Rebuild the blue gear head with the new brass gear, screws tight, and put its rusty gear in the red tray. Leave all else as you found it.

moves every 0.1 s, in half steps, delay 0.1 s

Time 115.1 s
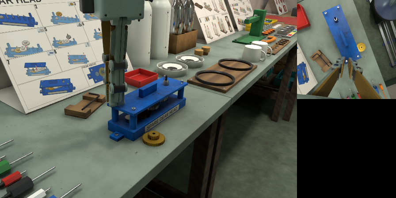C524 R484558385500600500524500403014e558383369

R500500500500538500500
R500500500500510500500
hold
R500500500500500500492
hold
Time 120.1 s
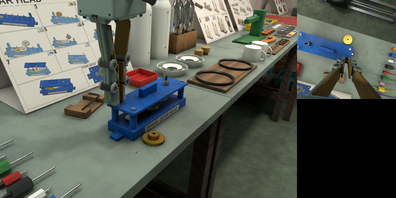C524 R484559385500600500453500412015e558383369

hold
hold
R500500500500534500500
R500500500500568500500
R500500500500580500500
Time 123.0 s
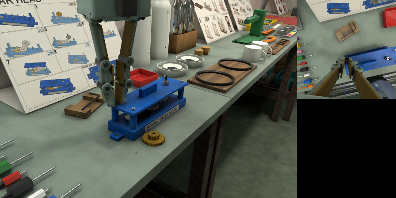C524 R484558385500600500592500540014e558383369

R498500501498578501500
R500500500500578500500
R499500498500580500500
R500500500500580500500
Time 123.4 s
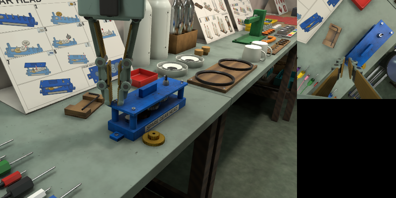C524 R484559385500600500598500481015e558383369

R500500500500578500500
R500500500500580500500
R500500500500580500500
R500500500500578500500
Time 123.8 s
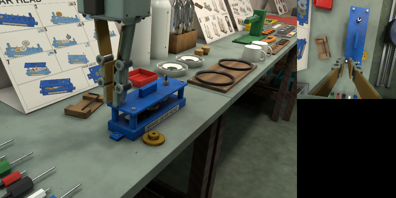C524 R484558385500600500570500428015e558383369

R500500500500578500500
R500500500500580500500
R500500500500570500500
R500500500500540500500
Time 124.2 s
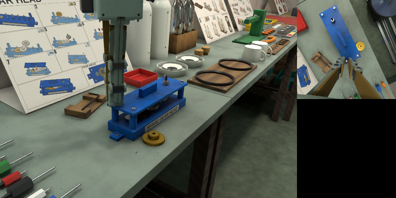C524 R484558385500600500517500402014e558383369

hold
hold
R500500500500498500492
R500500500500500500500
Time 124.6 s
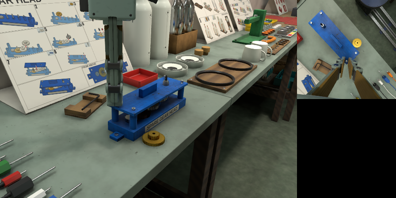C524 R484558385500600500507500400015e558383369

hold
hold
hold
hold
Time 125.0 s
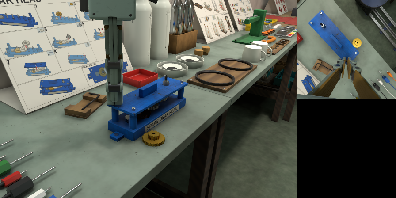C524 R484558385500600500507500400007e558383369

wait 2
R500500500500466500500
R500500500500432500500
R500500500500420500500
R500500500500420500500
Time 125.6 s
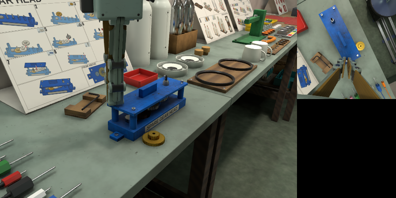C524 R484558385500600500545500411007e558383369

R500500500500420500500
R500500500500420500500
R500500500500420500500
R500500500500420500500
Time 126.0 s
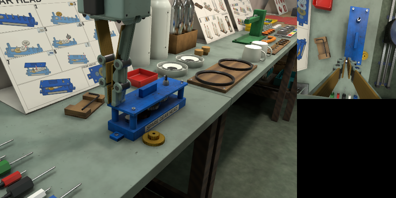C524 R484558385500600500588500452007e558383369

R500500500500420500500
R500500500500420500500
R500500500500420500500
R500500500500422500500
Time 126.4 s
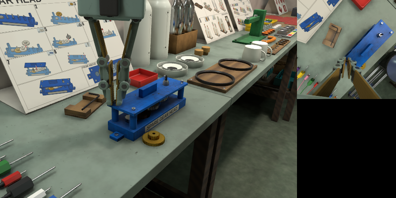C524 R484558385500600500599500511007e558383369

R500500500500422500500
R500500500500420500500
R500500500500420500500
R500500500500420500500
